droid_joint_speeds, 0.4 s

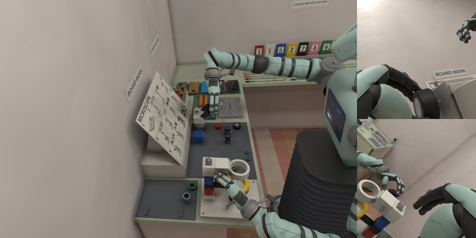R joints 99 30 -47 61 138 -86 -14, 558 66 1158, 0 27 -96, -1 96 27, 60, tips 13 3 104, 17 76 105, 3 76 105. L joints 10 30 16 109 125 -38 -38, 523 292 1018, 65 -71 -28, -46 -7 -88, 36, tips 13 -14 104, 18 -63 105, 4 -63 105. Torso joints 222. Base. Camera 492 776 1681, 23 -75 -62, -97 -20 -12

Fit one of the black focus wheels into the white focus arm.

[0.00, 0.00, 0.00, 0.00, 0.00, 0.00, 0.00, 0.25, 0.000, 0.000, 0.000, 0.000, 0.000, 0.000, 0.000, 0.000, 0.000, 0.00, -0.01, -0.03, 0.02, -0.04, 0.03, 0.01, 0.74, 0.000, 0.000, 0.000, 0.000, 0.000, 0.000, 0.000, 0.000, 0.000, 0.000, 0.000, 0.000, 0.000]
